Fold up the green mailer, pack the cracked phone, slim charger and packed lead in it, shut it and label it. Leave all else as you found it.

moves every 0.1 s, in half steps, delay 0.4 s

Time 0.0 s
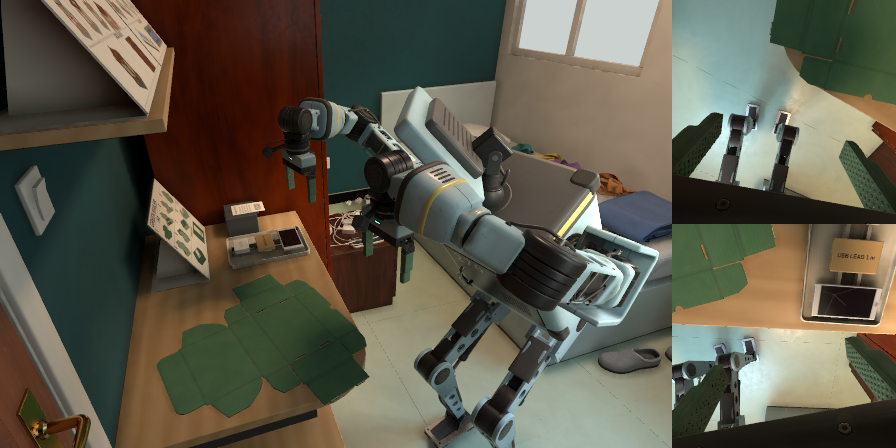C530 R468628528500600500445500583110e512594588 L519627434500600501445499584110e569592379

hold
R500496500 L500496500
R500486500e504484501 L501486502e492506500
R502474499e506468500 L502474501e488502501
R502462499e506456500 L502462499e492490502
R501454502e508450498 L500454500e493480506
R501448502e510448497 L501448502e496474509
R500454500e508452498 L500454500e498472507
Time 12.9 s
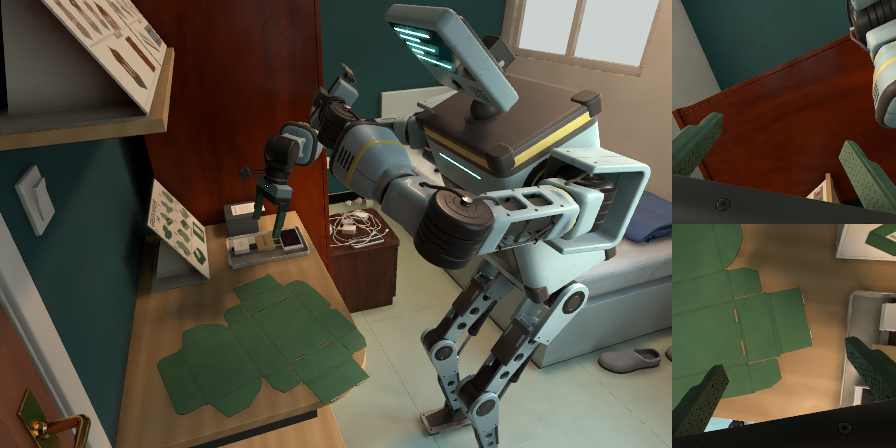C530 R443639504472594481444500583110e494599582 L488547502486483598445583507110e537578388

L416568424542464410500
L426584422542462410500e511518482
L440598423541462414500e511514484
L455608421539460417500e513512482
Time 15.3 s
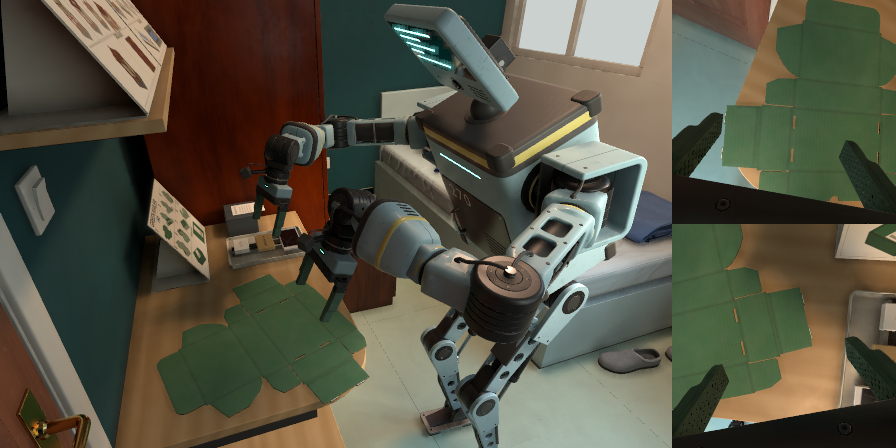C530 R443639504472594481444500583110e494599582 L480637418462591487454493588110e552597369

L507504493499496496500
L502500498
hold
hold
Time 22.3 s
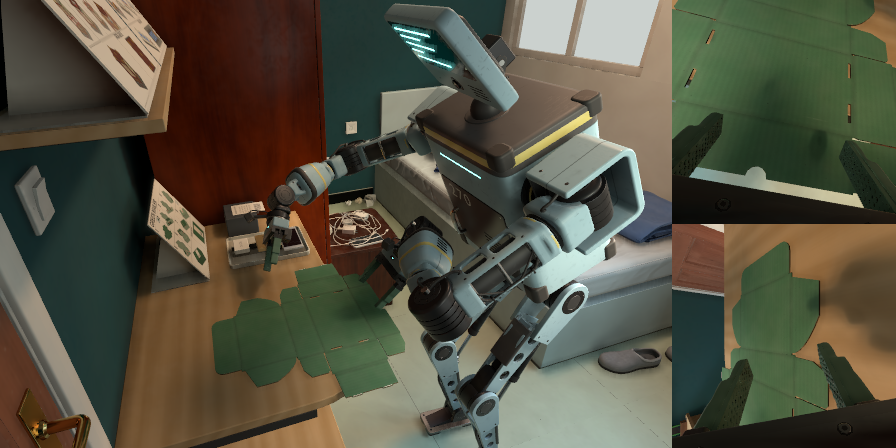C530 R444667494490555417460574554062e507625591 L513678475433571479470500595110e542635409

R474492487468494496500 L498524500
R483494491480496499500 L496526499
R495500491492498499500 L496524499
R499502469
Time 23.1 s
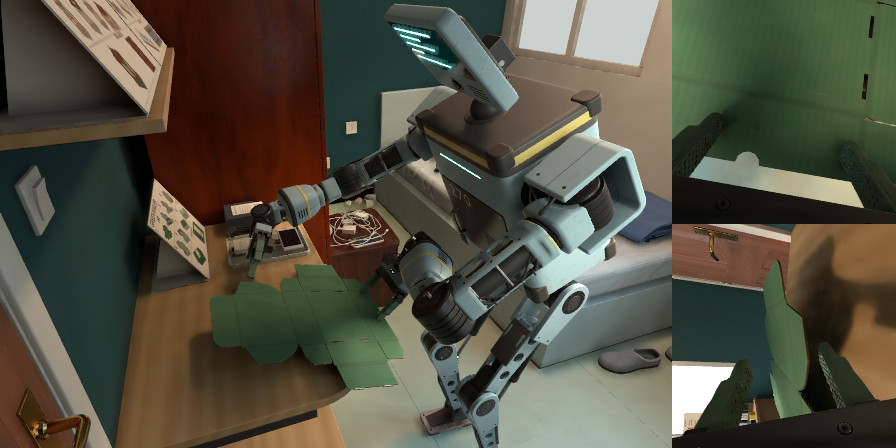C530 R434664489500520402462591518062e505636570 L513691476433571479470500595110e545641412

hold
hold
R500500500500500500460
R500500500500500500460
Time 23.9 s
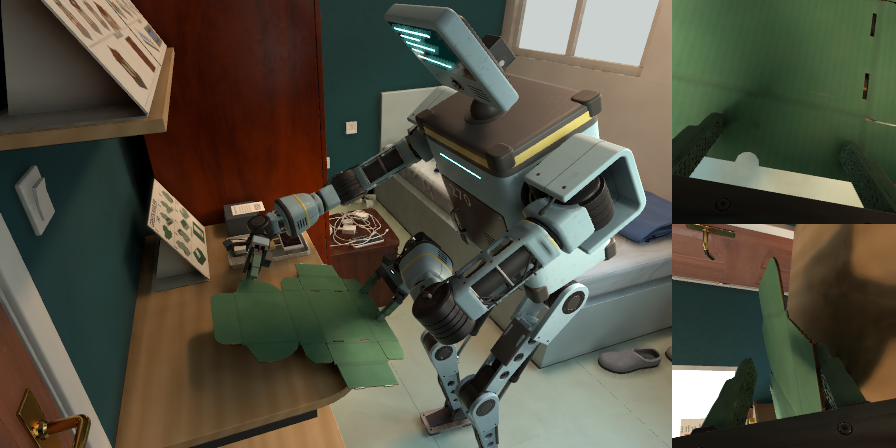C530 R434665473500520402462591518046e503637558 L513691476433571479470500595110e545641412

hold
hold
hold
hold
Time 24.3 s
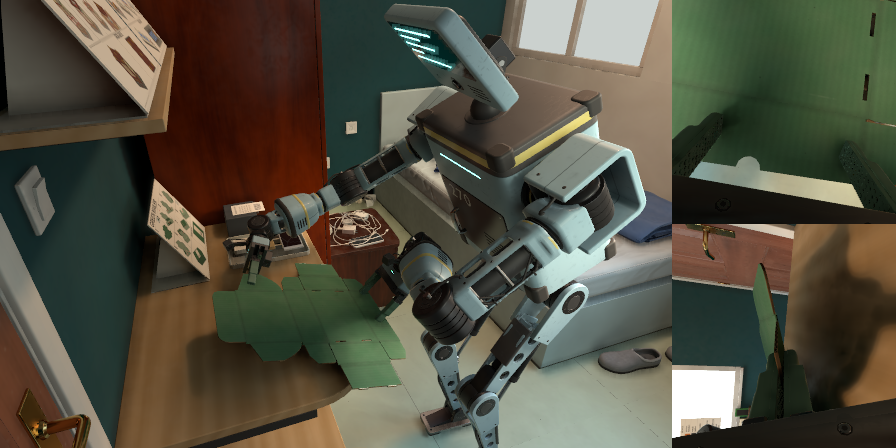C530 R434665473500520402462591518002e503637558 L513691476433571479470500595110e545641412

L496464497499500504500e488484500
L487430496497500506500e478470496
L461432489497500508500e477464490
L436456481499498508500e481464482
L421476476499498508500e483466479
L415490475497500508500e487472481
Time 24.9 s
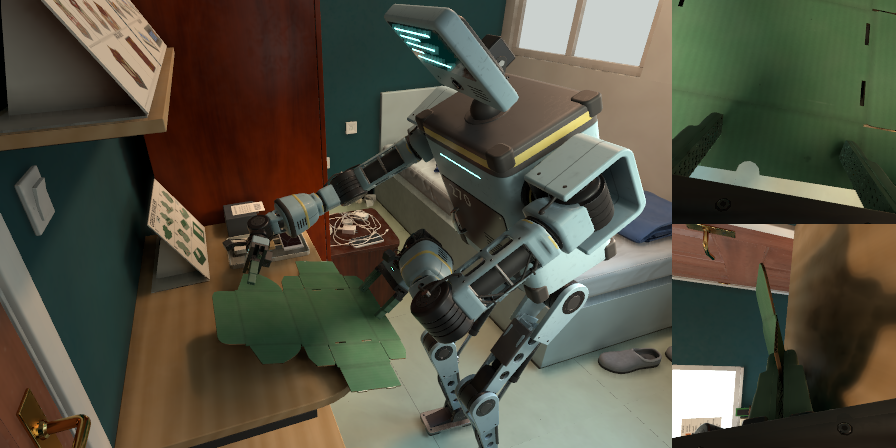C530 R434665473501520402462591518002e503637558 L512685476431569479470500596110e544640412

L417506475497500508500e493482484
R500500500501500504500 L423520476499500508500e497490491
R502500500498500514500e502502511 L454528486
R504502503494500523500 L485530495500502502500
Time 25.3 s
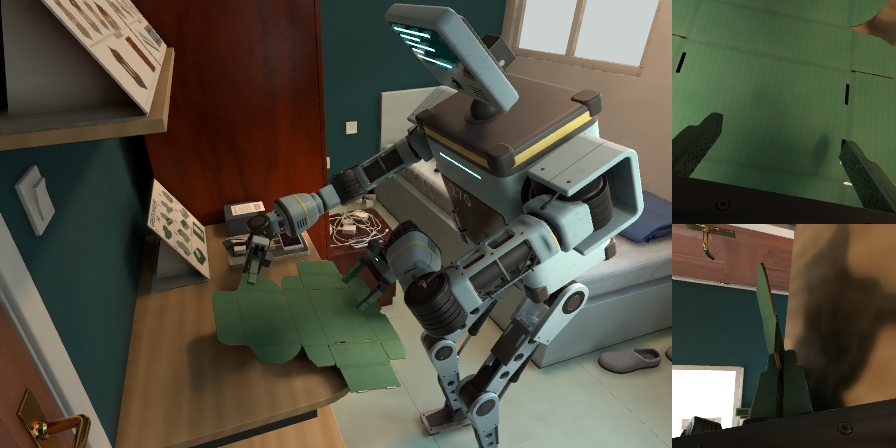C530 R434665473501520402462591518002e503637558 L496677471427565477470500595110e539631408

R509504506491500527500 L502526502
R513502504491500527500 L502520502
R510502502495500517500 L500522502
L498522500
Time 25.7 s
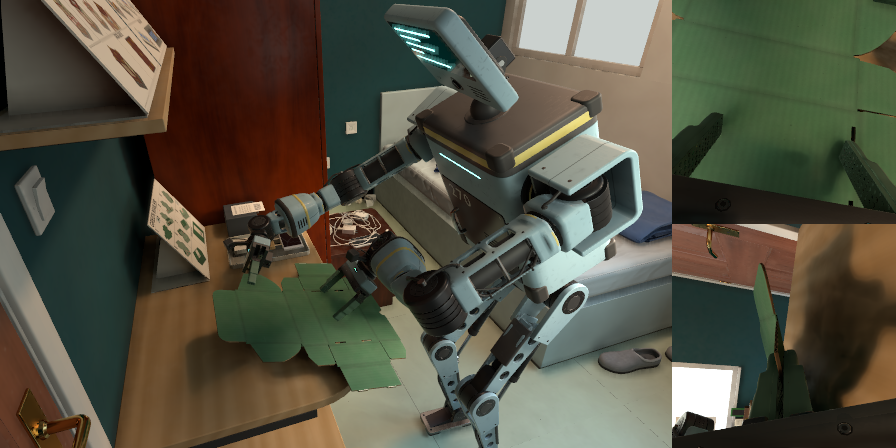C530 R434665473499518402456588517002e503637559 L485681467425562476470500595110e539630407

L500520498
hold
L502514498
hold
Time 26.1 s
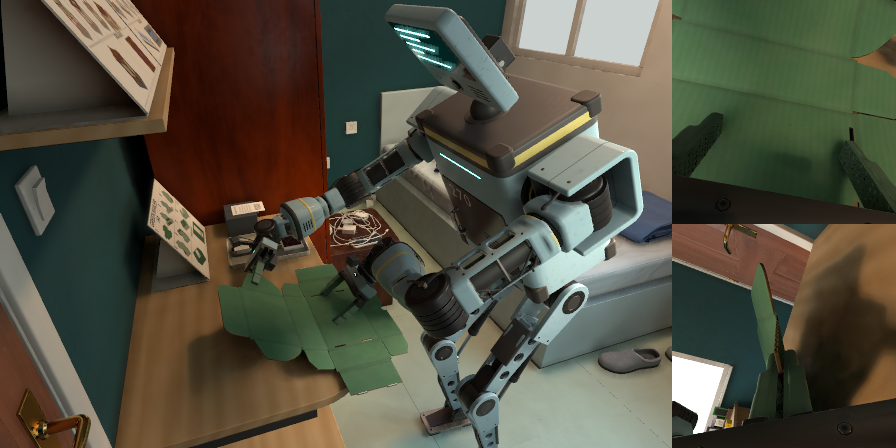C530 R436666475496513401443581513002e506641562 L485684468424561476470500595110e540632408

hold
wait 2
R498496498
hold
hold
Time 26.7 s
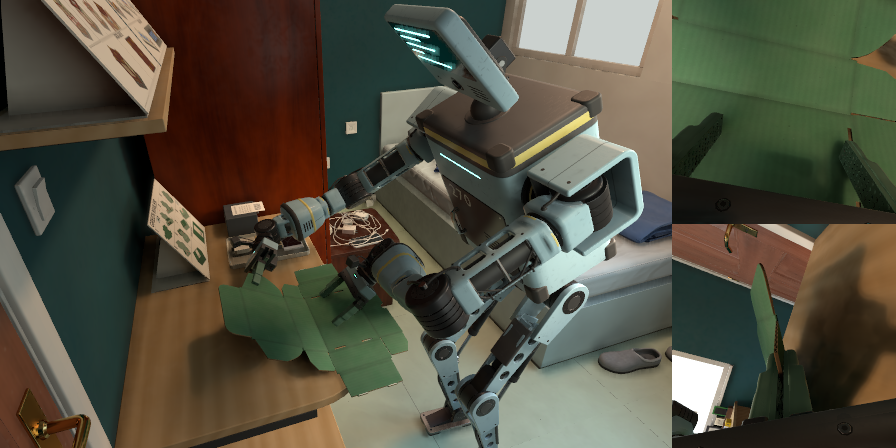C530 R436666474496513401443581513002e506641561 L484685468424560476470500595110e540632408

hold
R510484504492498513500
R519468507483494526500
R527464511481492529500
R529466511481492529500
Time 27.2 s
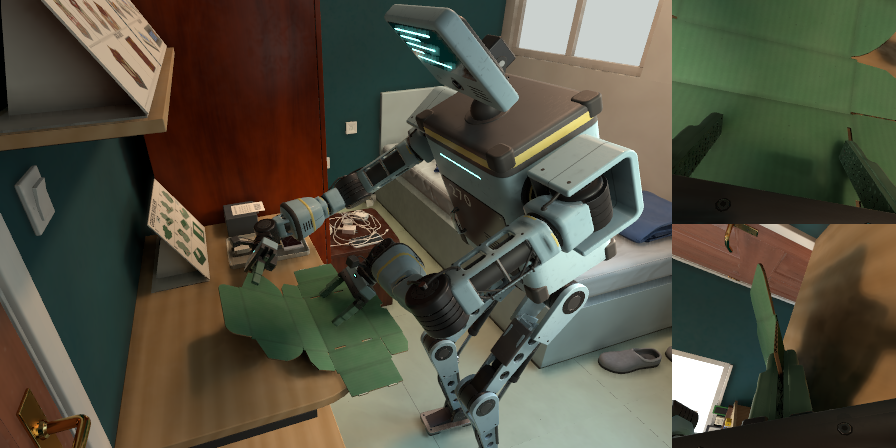C530 R436666474496513401443581513002e506641561 L484685468424560476470500595110e540632408

R530470511481490529500
R530472511481490529500
R534474512483488529500
R536474512483488529500e509506506
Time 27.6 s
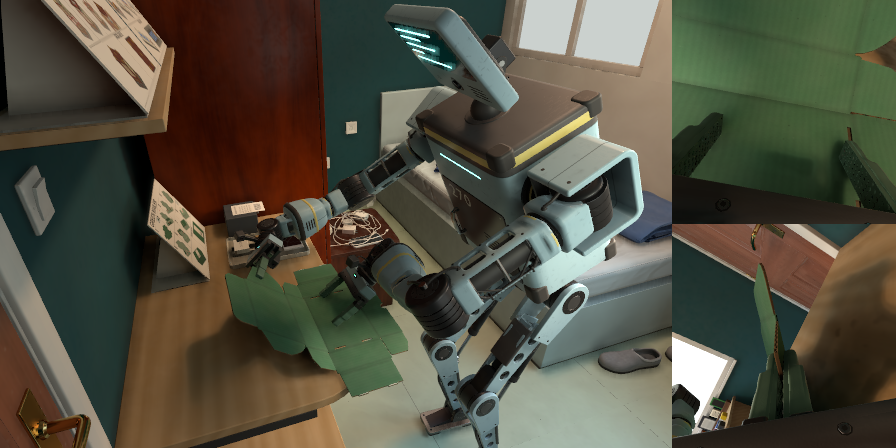C530 R440660475499503400430572503002e509644564 L484685468424560476470500595110e540632408

R536478512485488530500e507504505
R538480513484488532500e508506503
R541482511484486532500e508506503
R541484511487486530500
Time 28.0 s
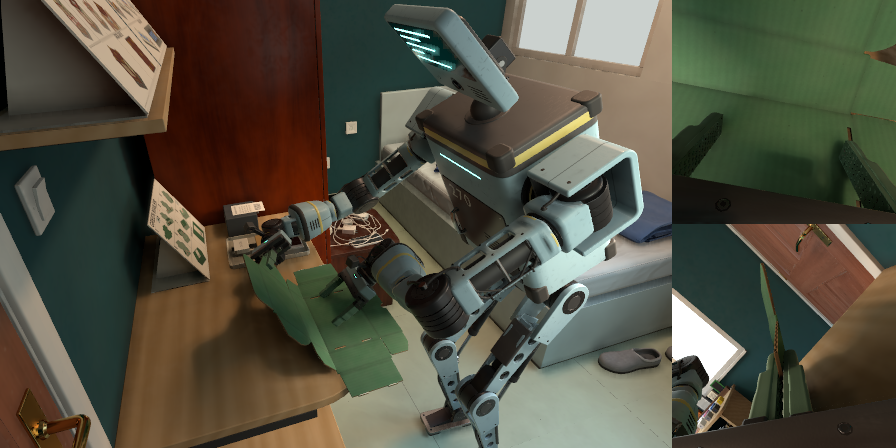C530 R447654478507489401416553489002e513648565 L484685467424560476470500595110e540632408

R543488511487486530500
R543490511488486532500
R545494512488486532500
R545498512490488533500
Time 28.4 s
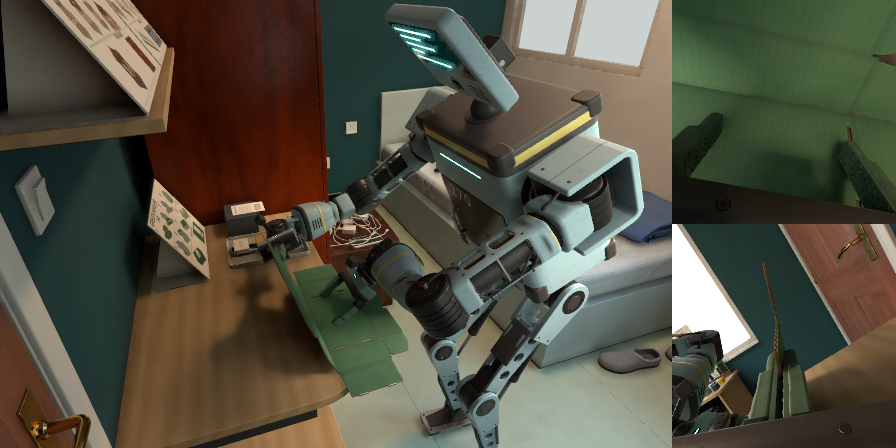C530 R457650481520479404407526475002e515650566 L484685468424560476470500595110e540632408

R545500510490486533500
R543502510492486533500
R543504510494486533500
R543508510494488535500e504498513
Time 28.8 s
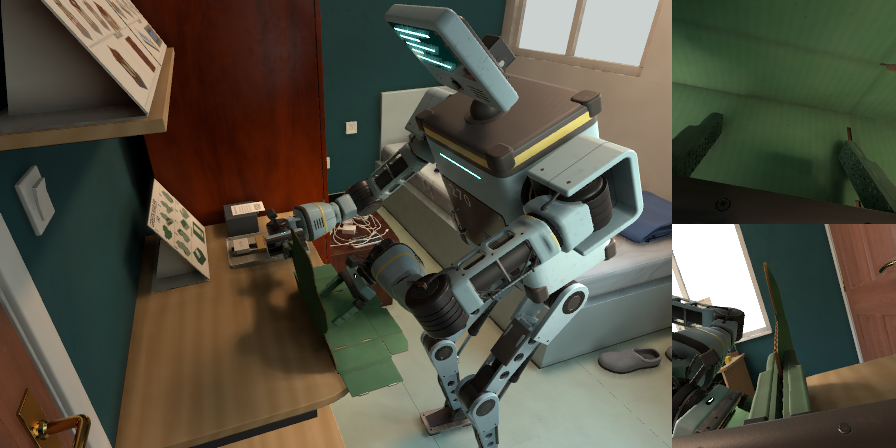C530 R465648484532476408406503466002e517651567 L484685468424560476470500595110e540632408

R543512510494488535500e504498515
R543516510494488535500e506500513
R543520510494488535500
R541524509496488536500
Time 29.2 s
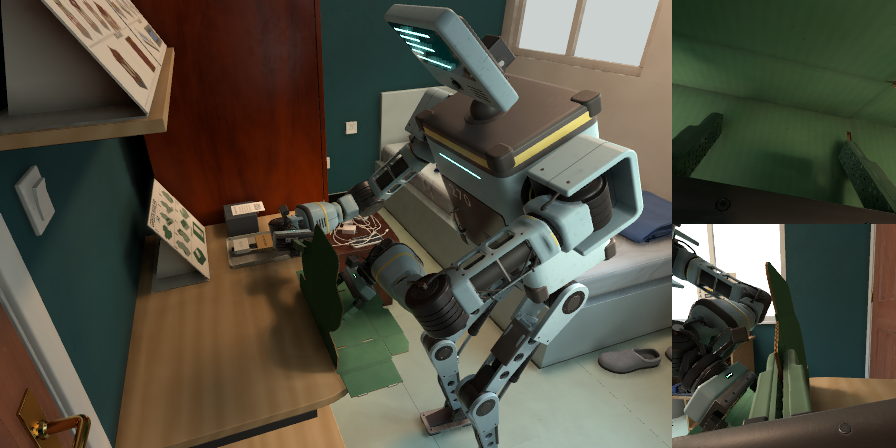C530 R474649487546480414412477458002e518652568 L484685468424560476470500595110e540632408

R537528508496488536500
R531526507497490530500
R506510499501494504500
R477492490508500479500
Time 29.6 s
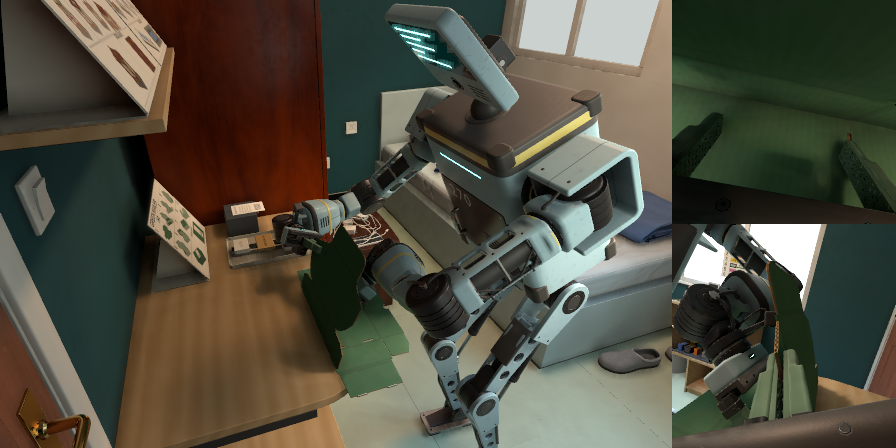C530 R483651490557489419425452454002e519652571 L484685468424560476470500595110e540632408

R462484485510502467500
R458482483508504465500
R458486483508506465500
R456488482510506465500
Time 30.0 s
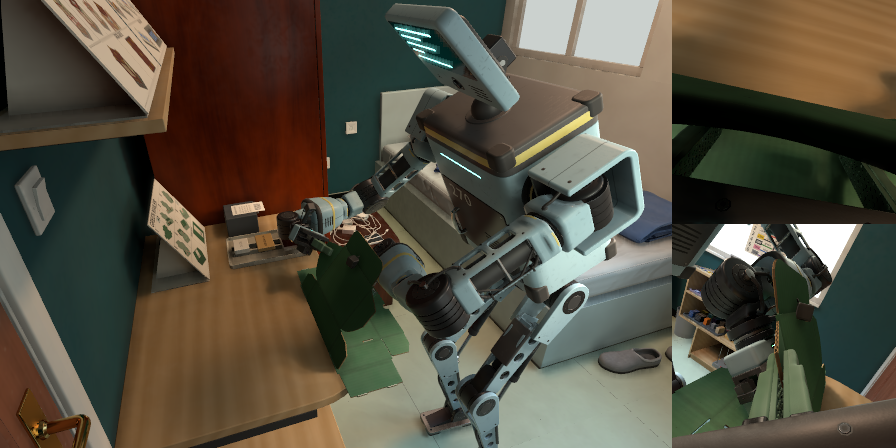C530 R488654492563497422436441450002e520652572 L485685468424560476470500595110e540632408

R454490482510506463500e477486480
R454492482510506463500
R455494480512506466500
R455496480512508466500
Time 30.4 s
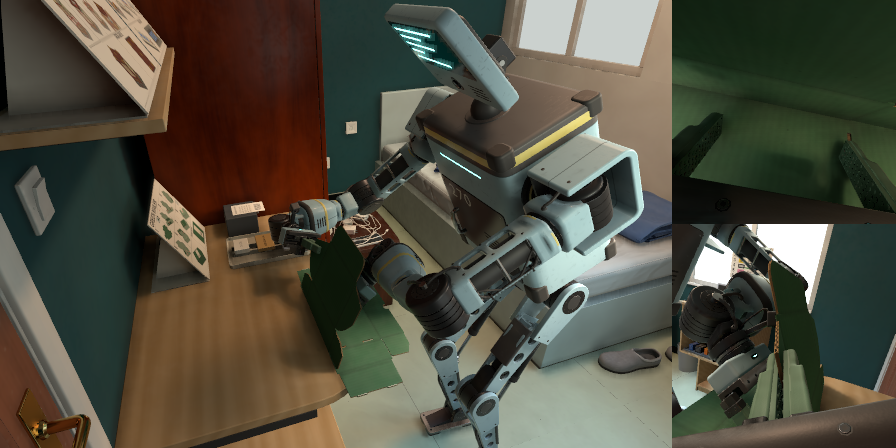C530 R480650489559488420424460449002e517651568 L484685468424560476470500595110e540632408

R453498480512508466500
R452500482514506466500
R452504484514506466500
R454508484514506466500
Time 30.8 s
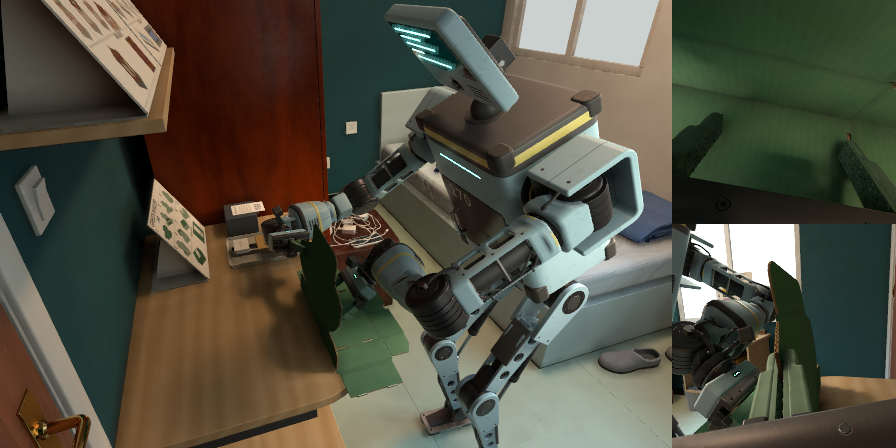C530 R471648486552479417415485450002e512648563 L484685468424560476470500595110e540632408

R456510486514506466500
R460514487513506470532
R473510493507504481500
hold
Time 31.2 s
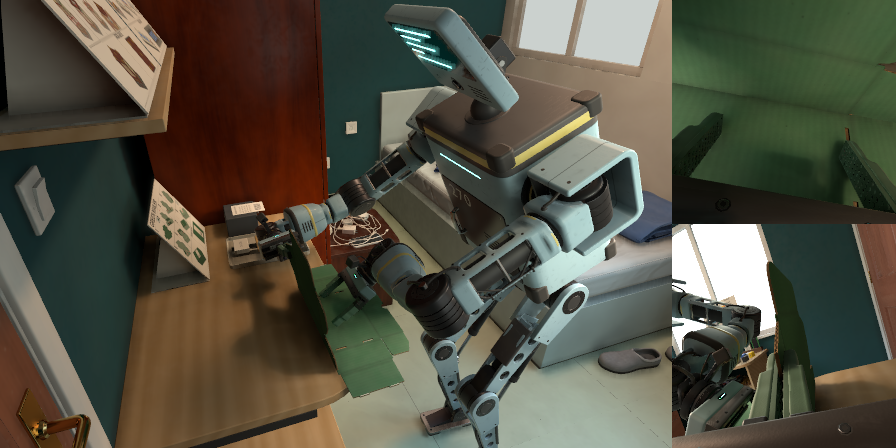C530 R461649482542475413412512454002e509645557 L484685467424560476470500595110e540632408

R500504500502500498500
hold
hold
hold
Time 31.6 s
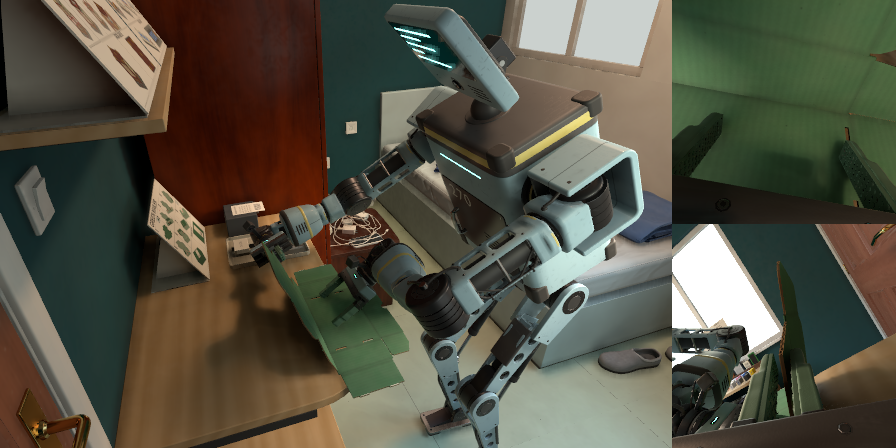C530 R453650480533474409415534459020e505641551 L484685467424560476470500595110e540632408

hold
hold
R498502500
R498504500
R498504500
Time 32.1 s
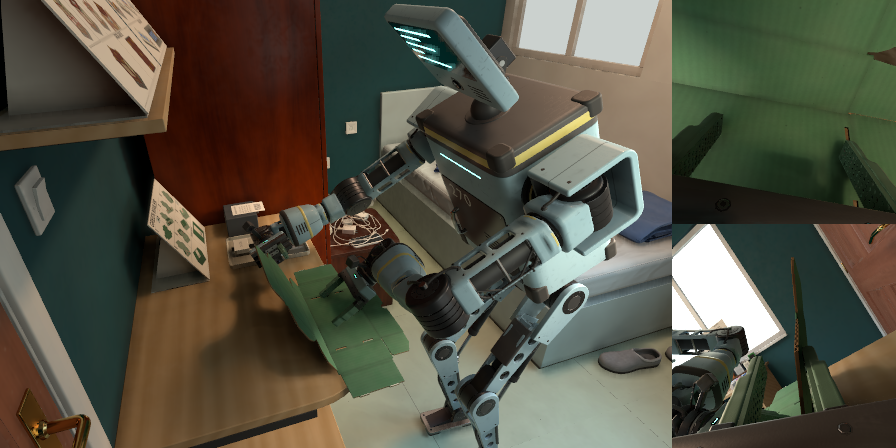C530 R453651480533475409415535459034e506642552 L484685467424560476470500595110e540632408

hold
hold
R491480503 L507506495505498483494
R480460511 L514496492509498469489e496482479
R467444529 L514488488510500465500
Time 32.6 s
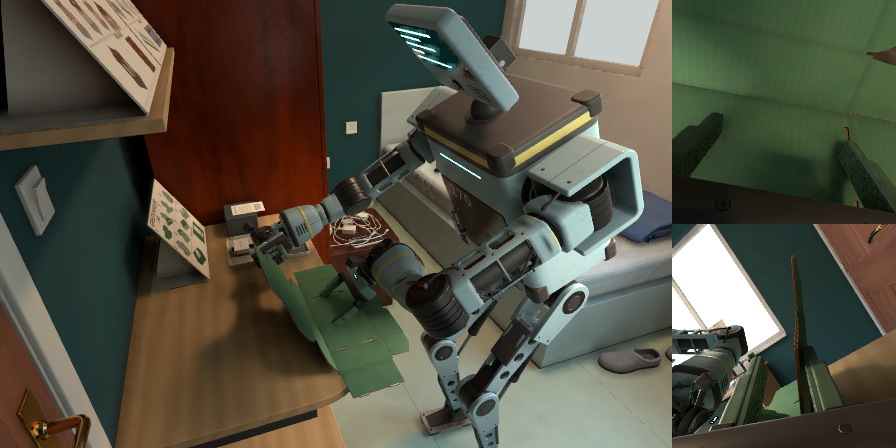C530 R453651480533475409415535460034e505641551 L484685467424560476470500595110e540632408

R466444545500500500530 L512482488510500467494
R498472546505500505500e505496556 L511486486509498469500
R534502536510502510500e533526581 L509492483509498471500
R555518532516502515500e545532589 L510496479509498471494
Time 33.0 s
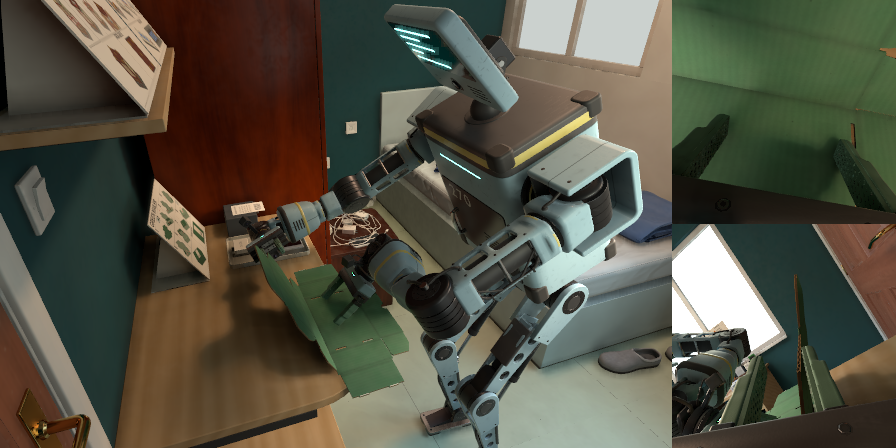C530 R450645481533475409415535459034e504640552 L486684466433571479470500595099e540631406

R558518530521502520500e544518587 L510496475509498469500
R558522528524502523500e540508586 L511500473510500467495
R556522528526500525500 L509500473510500467500
R556524526526500525500 L511504473510498467494
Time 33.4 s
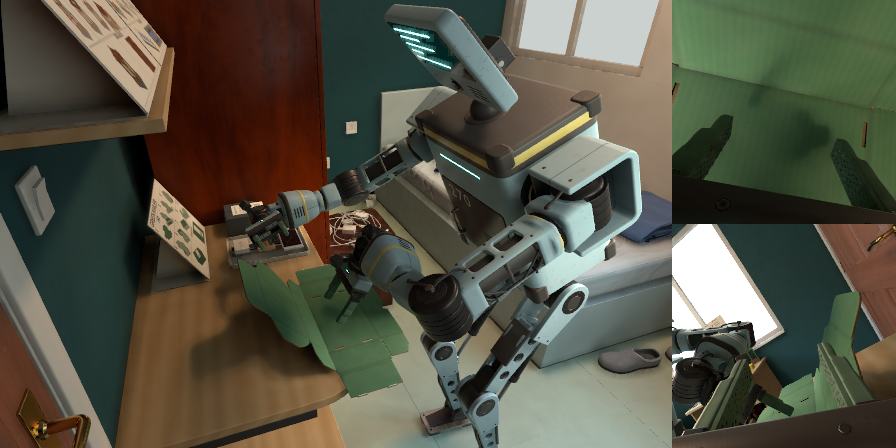C530 R452641490534482408413532462064e505640563 L488681463451586484469500595087e540627400

R555524520526502525500 L511506473510498467500
R557530512526502525500 L512512476510498467494
R558530506526502525500 L513518482510498467500
R557532502526500523500 L510522490508500475500e500502502
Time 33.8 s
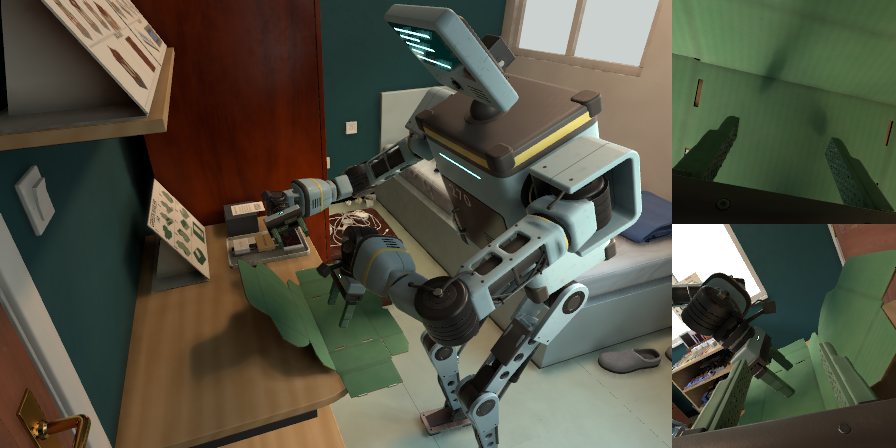C530 R465645497534505406408523468064e514642582 L491681457474596491468500595076e541625395

R555534497526500523500 L505522495504500489500
R554534493526502525500e514472537 L502520498
R551534487526502525500e507472530 L502520500
R549534484526502525500 L500518500
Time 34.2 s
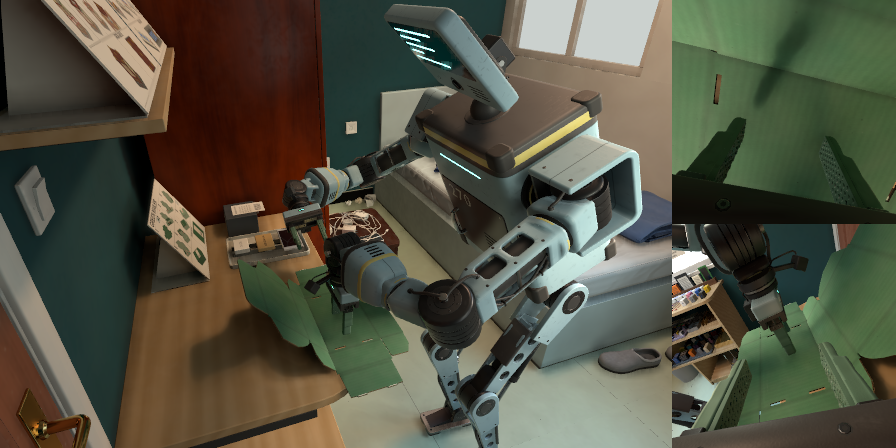C530 R477652499528530409404511474064e521639596 L493684453497600499467500594070e542625394

R546536482526502523500
R544536479526500523500
R544536479526500525500
R544534479526502525500
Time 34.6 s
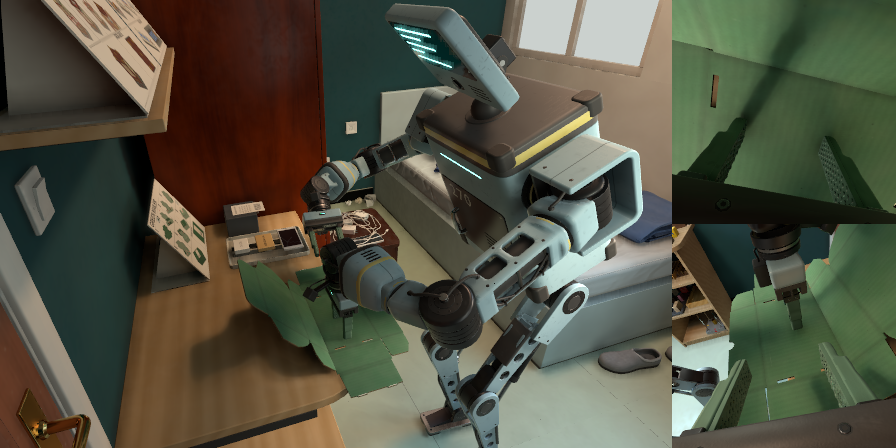C530 R489659497519552417403497476064e524633604 L494686453500600500467499594069e543626394

R544534479528502525500
R542534481528502525500
R542532481526502525500
R542532481526502523500
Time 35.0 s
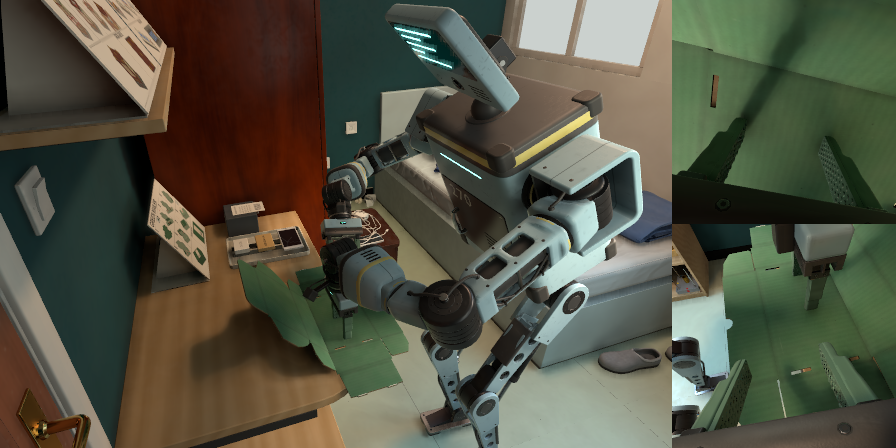C530 R500667493507570429405484475064e524632604 L494686453500600500467499594069e543626394

R542532481526502525500
R531524483521502520500
R514510492510502510500
hold
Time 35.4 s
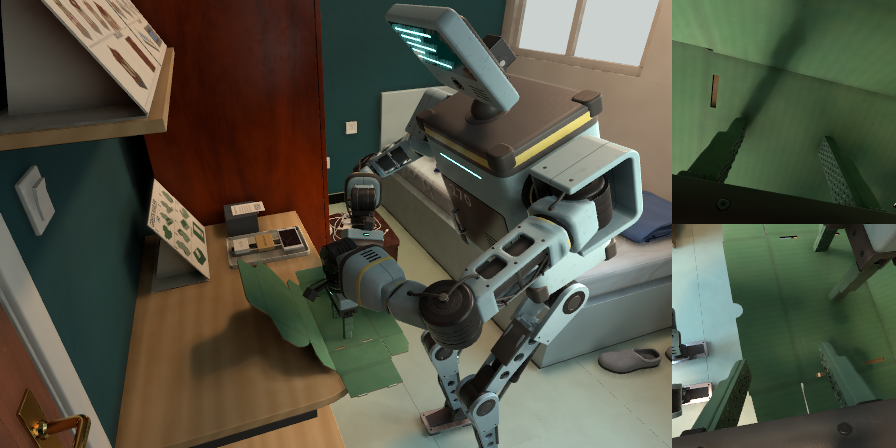C530 R511676488490583446409470471064e523642594 L494686453500600500467499594069e543626394

hold
R498502500
R498518498497500508503 L502520500
R500544498492502521500 L504524501
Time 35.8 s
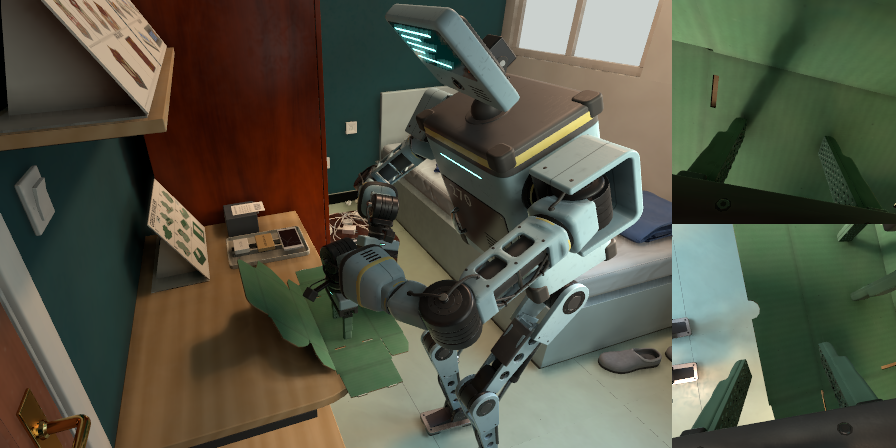C530 R515678486481587454412464470064e523647587 L494686453500600500467499594069e543626394

R491556494491502531500 L506524499
R470548487488500536500
R466520486491500529487
R481480493496500513500
R489458496497500504484
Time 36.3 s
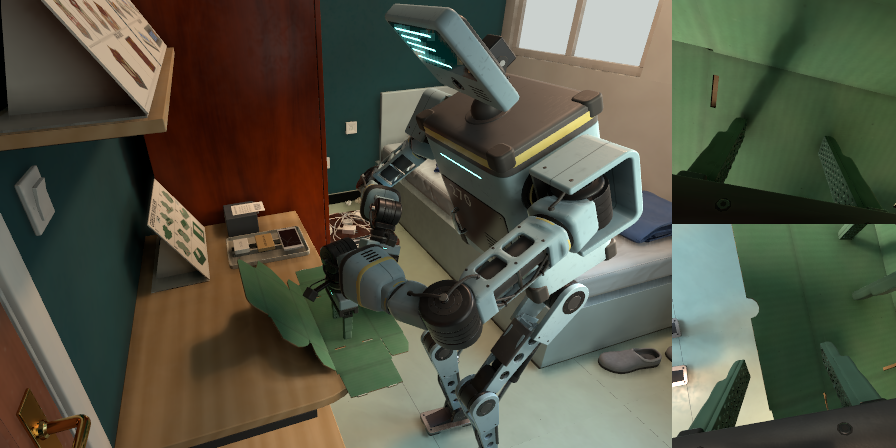C530 R515683486475584452414457471067e527649588 L494686453499600500467499594069e543626394

R481460495
R469470491500502500492
R466476488
R475490492500500502474
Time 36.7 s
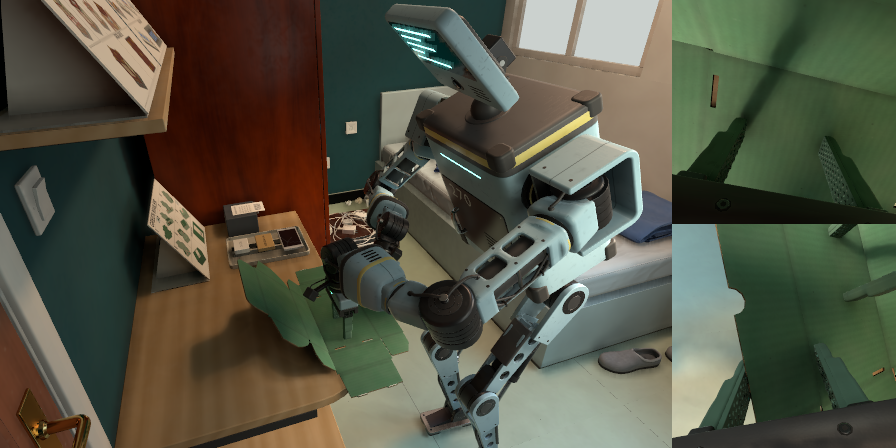C530 R510687484459574447424440474055e532652590 L494686453499600500467499594069e543626394

R498510500499500504500
R508516503
R504510503
hold
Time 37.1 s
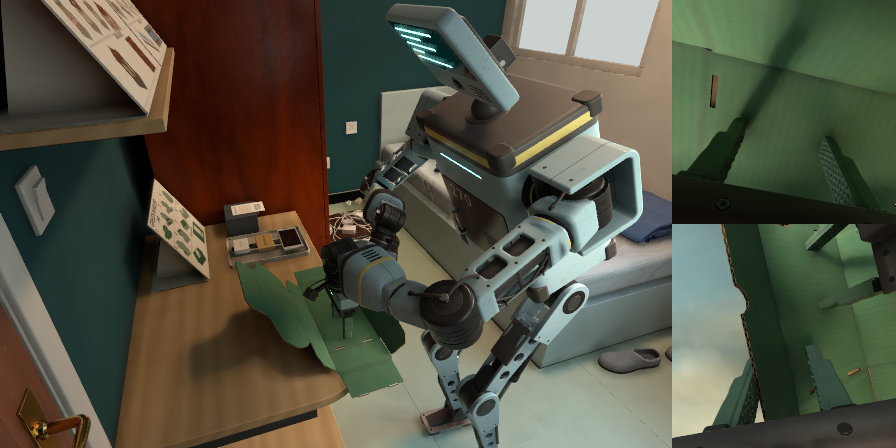C530 R507680482459574447424440475041e528650588 L494686453499600500467499594069e543626394

hold
R496502499500500500484
hold
hold
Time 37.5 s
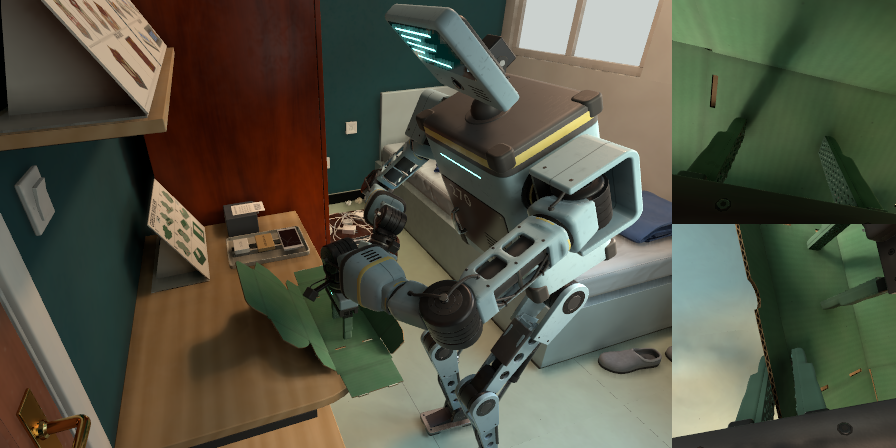C530 R508682483458573446425439475016e529651588 L494686453499600500467499594069e543626394

hold
hold
hold
L508502499
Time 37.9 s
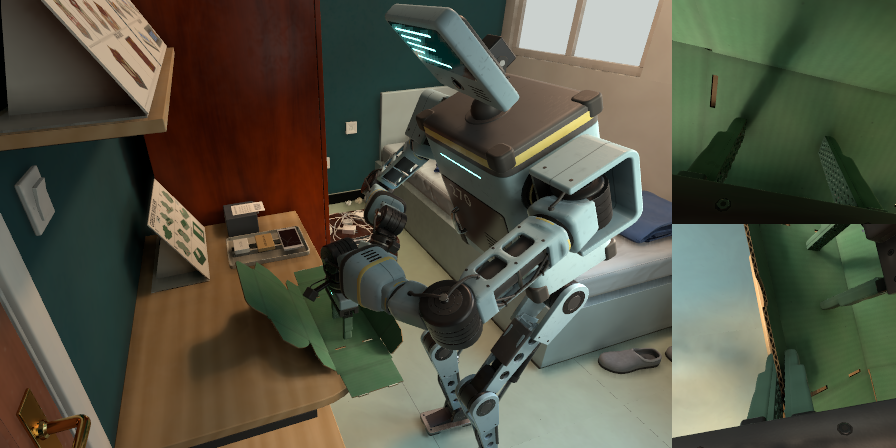C530 R507682482458573446426438475003e529651589 L494686453499600500467499594069e543626394

R500502500501502496500 L509476495498502498460
R496500499505502483500 L508448475500500500460
R494498499510502467500 L513434449504500503460
R492498499513500462500 L514452429512498510460
R494498497513500462500 L512478421521498518466e572490403
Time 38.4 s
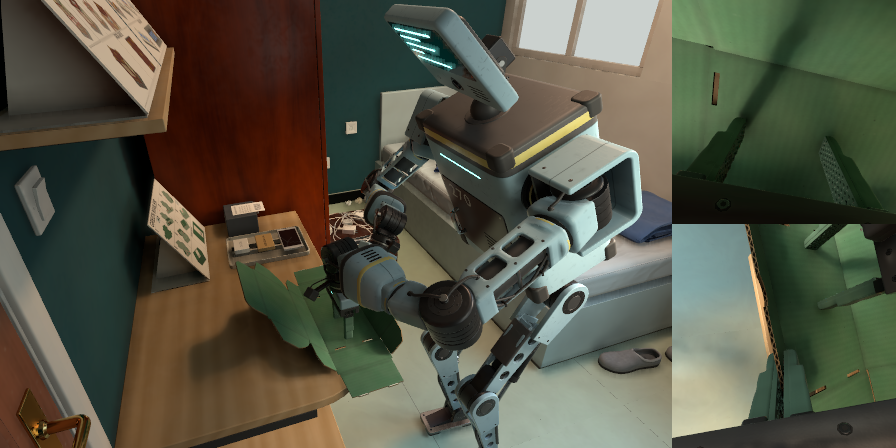C530 R507682482457573446426438475003e529651589 L495686453500600500467500594070e543626394

R494498497513500460500 L509496414524498523500
R494498497513500462500 L507502414524496523500
R492498499513500462500 L507506412524496523500
R492500497513500462500 L503506415524498523500
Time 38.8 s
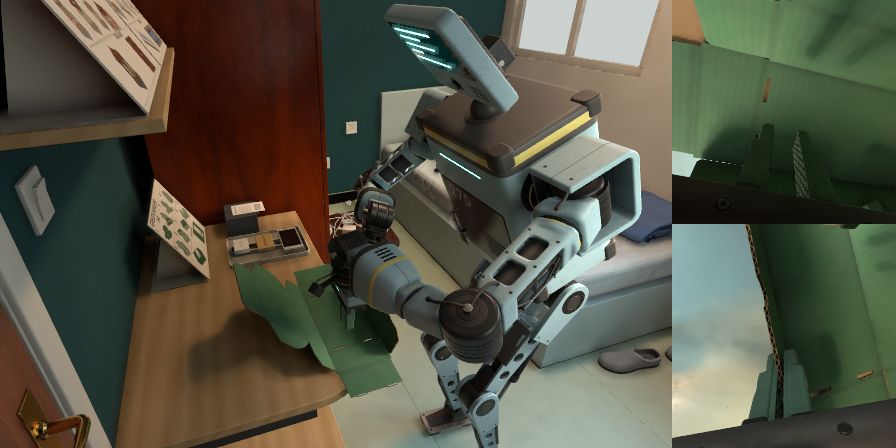C530 R506681482474584452415457471003e524649585 L497675441494600506467492594013e548622382

R490500496513500462500 L483510420524496523500
R492500497513500462500 L459514430522496524500
R492502499512500464500 L434518450522496524500e519508497
R492502497512500464500 L422516472523496522500e492516511
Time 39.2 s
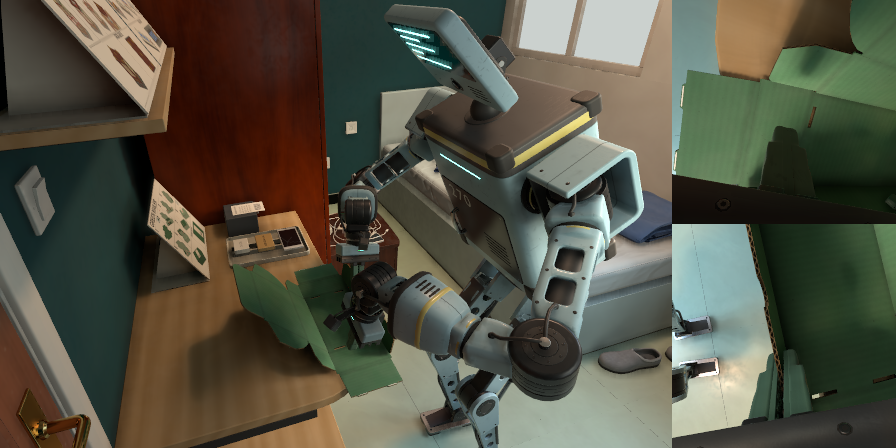C530 R505680482499592461406485468003e516646579 L499675422476594523468470590000e569622363

R490502496512500464500 L445510488514498515500
R490504496512502464500 L482506497
R492504499512500464500
R494504499512500464500
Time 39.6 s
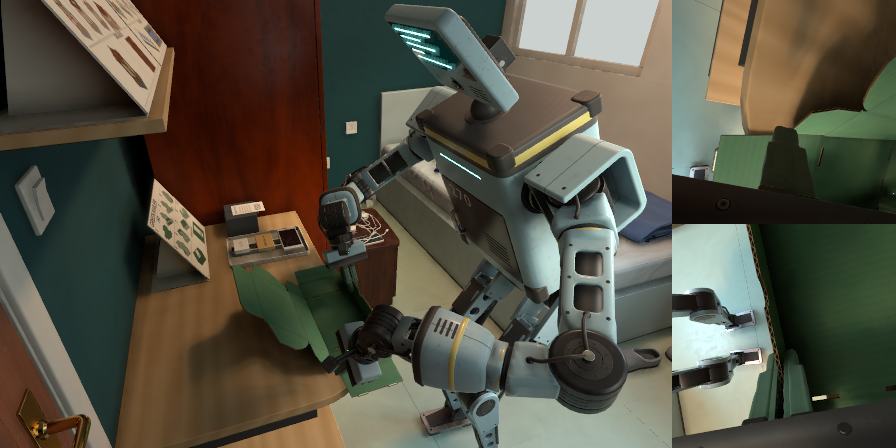C530 R503680481525592470406515468003e511644572 L489677408459583538473450582000e582622358

R492506497512500464500 L500502502
R492506497512500464500
R494506497512500464500e481478456
R494506499511500470500e476468465
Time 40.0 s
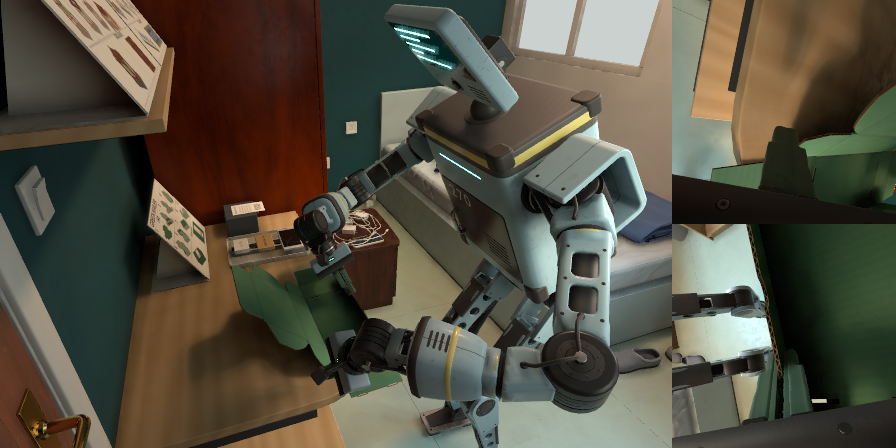C530 R501680480550584478415543471003e508643562 L484678407455580540475446580000e580624359

R496502501503502494500e480474499
R504500501495502519500e493488537
R508496503490502533500
R508496503490502533500
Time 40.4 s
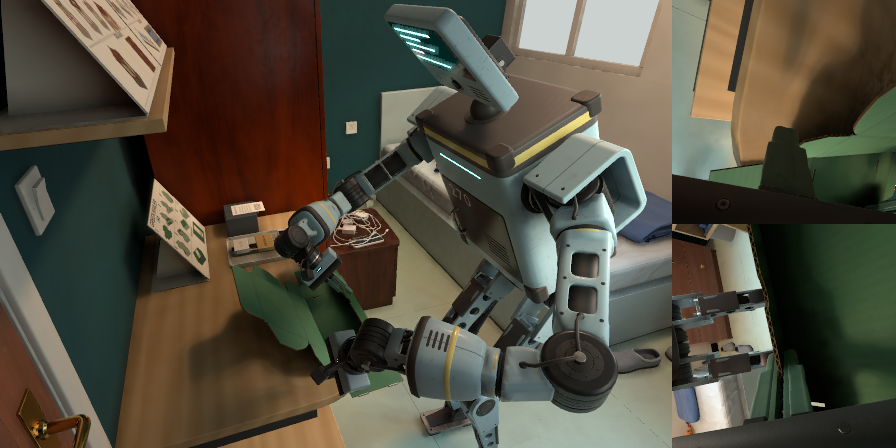C530 R499681480571569486430567476003e505641552 L484678407455580540475446580000e580624359

R506496503490500533500
R506498501490500533500e514508539
R508498501490502533500
R508498501490502533500
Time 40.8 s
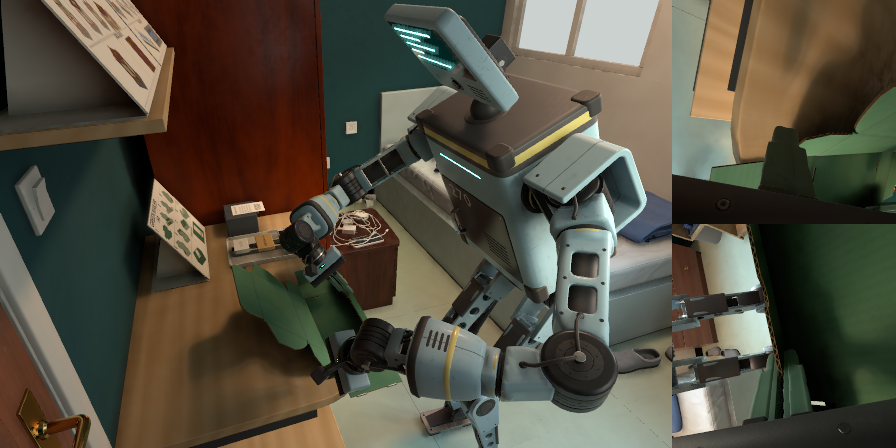C530 R500681480560578481421555474003e503637557 L484678407455580540475446580000e580624359

R508498503490500533500
R508500503490500533500
R508502501490500533500
R508502501490500533500
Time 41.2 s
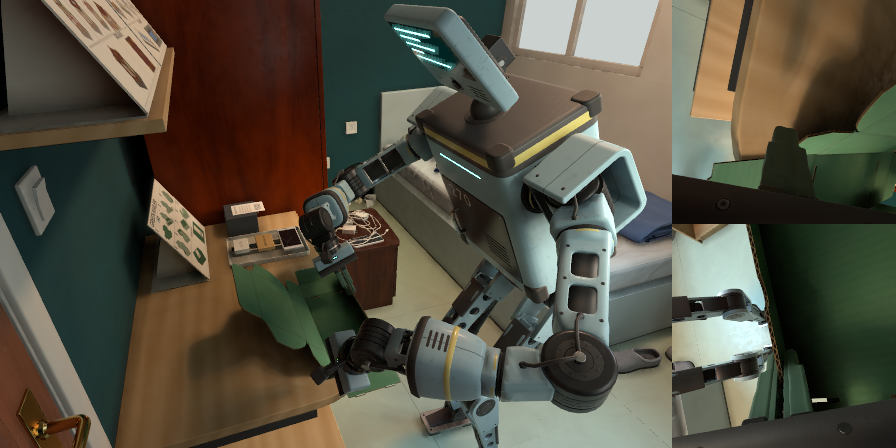C530 R502680480535590472408527471003e505638569 L484678407455580540475446580000e580624359

R510502502490500533500
R510502502490502533500
R508504501490502533500
R506504501491500531500
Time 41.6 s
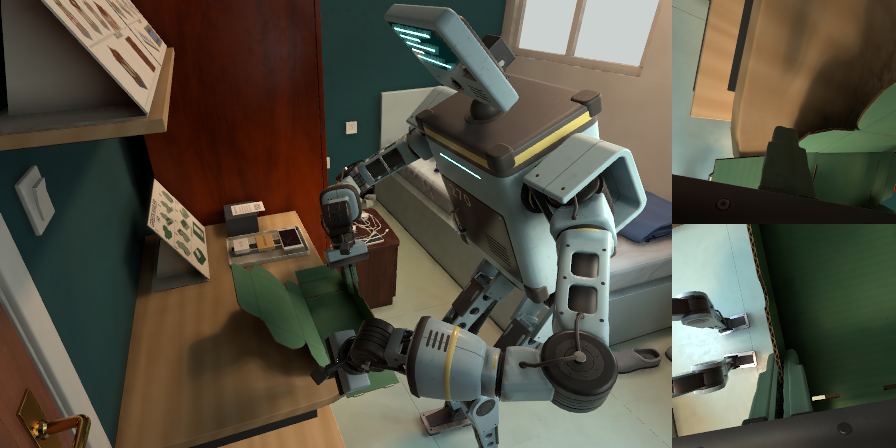C530 R503680481514593466405504470003e508638574 L484678407455580540475446580000e580624359

R506502501495500517500
R502502500
R500502500
hold
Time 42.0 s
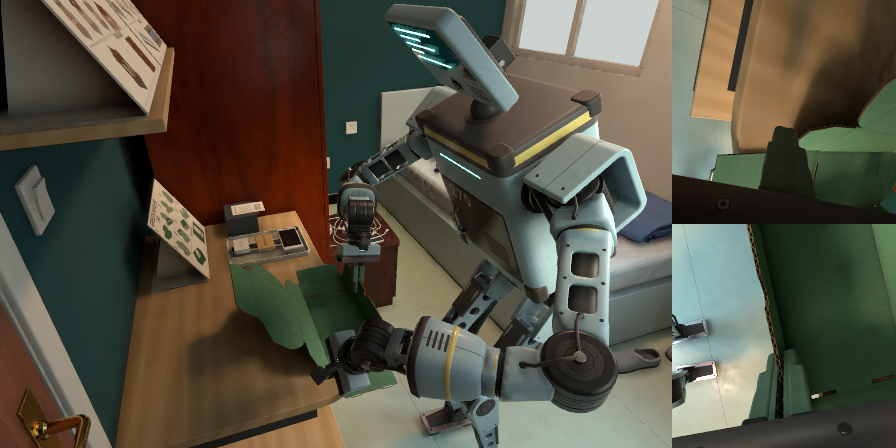C530 R505680481490590458407477472003e512640580 L484678407455580540475446580000e580624359

L496504501
L477520504500502500500
L457536513502504498500
L462528534
L481504551502500502500
